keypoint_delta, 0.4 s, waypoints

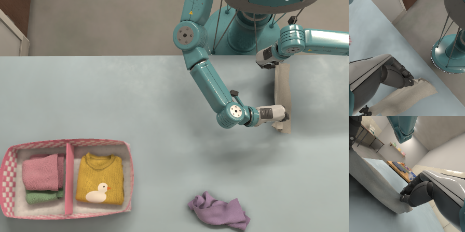R 357 1176 280, 50 86 2, 86 -50 4, 0, tips 15 37 124, 22 48 125, 5 45 125. L 348 1175 477, 50 87 3, 87 -50 4, 0, tips 14 -38 126, 22 -48 125, 4 -48 125. Base. Camera 2042, 0 97 23, 100 0 0

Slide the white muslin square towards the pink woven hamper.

R448542498507495499506494499t504531486i496479489m500491495 L448542499506495498507497498t505465483i496521489m501510494
